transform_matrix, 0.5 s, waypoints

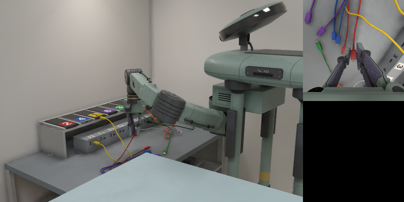R 567 184 92, 0 0 -100, 91 41 0, 15. Base. Camera -461 1153 570, 67 -70 -23, -73 -69 -2
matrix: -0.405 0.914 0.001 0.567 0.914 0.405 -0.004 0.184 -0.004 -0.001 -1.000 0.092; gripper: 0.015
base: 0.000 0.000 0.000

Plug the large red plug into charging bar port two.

matrix: -0.830 0.557 0.006 0.608 0.557 0.830 -0.009 0.252 -0.010 -0.004 -1.000 0.151; gripper: 0.000
